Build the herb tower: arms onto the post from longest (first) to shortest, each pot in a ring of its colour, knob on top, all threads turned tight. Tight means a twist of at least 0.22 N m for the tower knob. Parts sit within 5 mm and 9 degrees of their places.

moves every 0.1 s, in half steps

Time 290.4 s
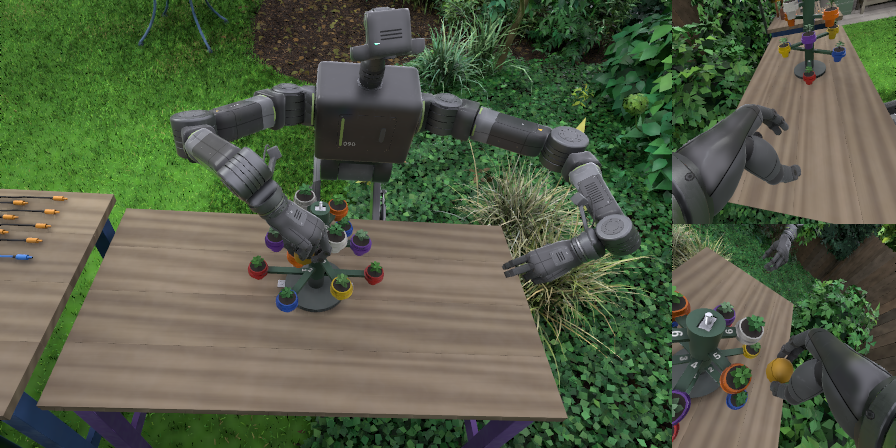C548 R495670388500600500598500479035t515522624i524572625m506571625r490543556l478542551e430648449 L628705409482591537590500543060t515491624i524416625m506416625r490460566l479461559e660664476

R518426587500494500500e481464528
R522440599500494500500e477470530
R523462601
R522482599502496499500
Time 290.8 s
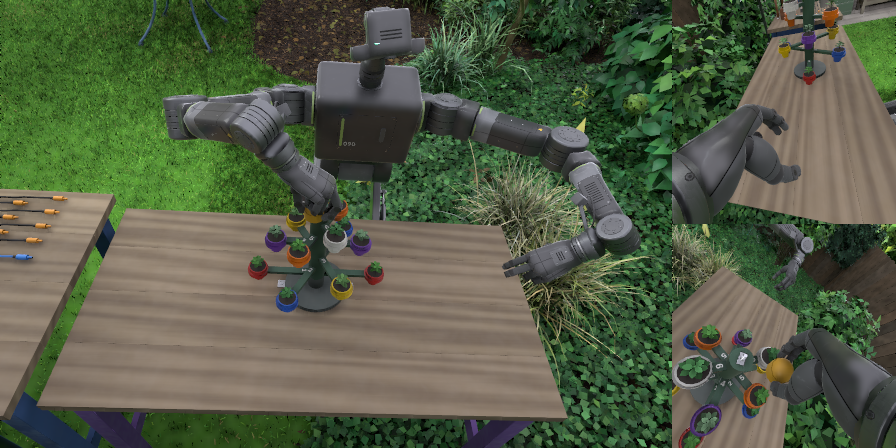C548 R500658405500600499599500483035t515522624i524572625m506571625r490543556l478542551e425642455 L628705409482591537590500543060t515491624i524416625m506416625r490460566l479461559e660664476

R517502581
R511518557
R507520530
hold
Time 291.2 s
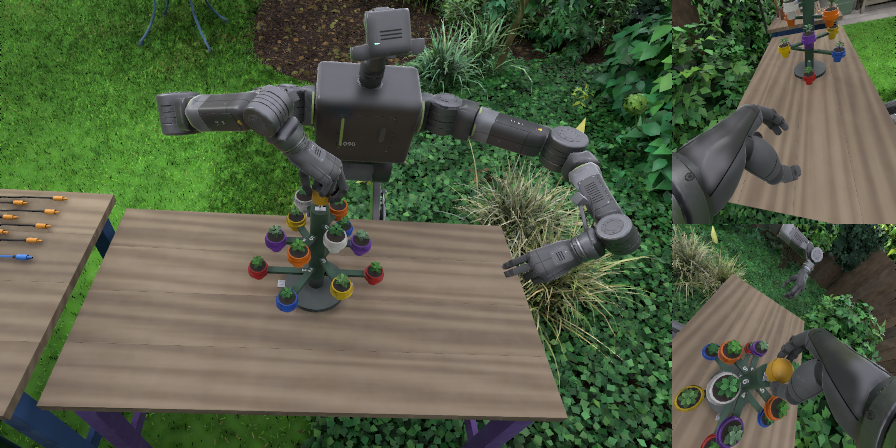C548 R503660417500600500599500484035t515522624i524572625m506571625r490543556l478542551e421643459 L628705409482591537590500543060t515491624i524416625m506416625r490460566l479461559e660664476

hold
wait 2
R496498502
R496502502
R496506502
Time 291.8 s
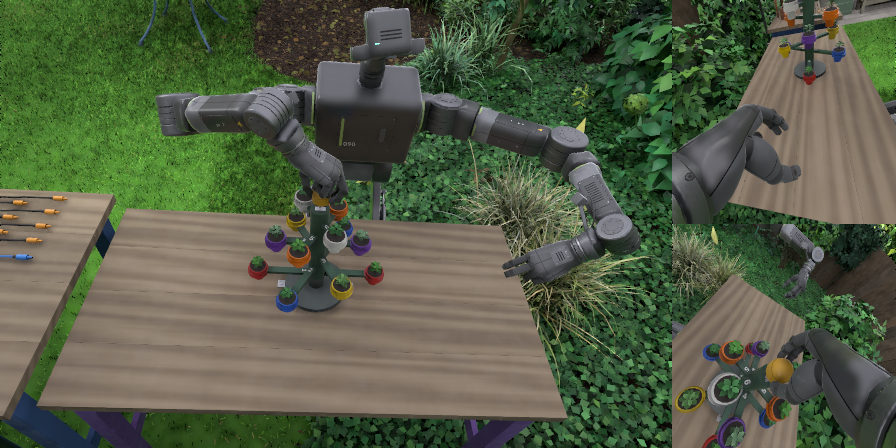C548 R503661417500600500599500484035t515522624i524572625m506571625r490543556l478542551e420644459 L628705409482591537590500543060t515491624i524416625m506416625r490460566l479461559e660664476

R496510502
R498508501
R498506501
R499506503
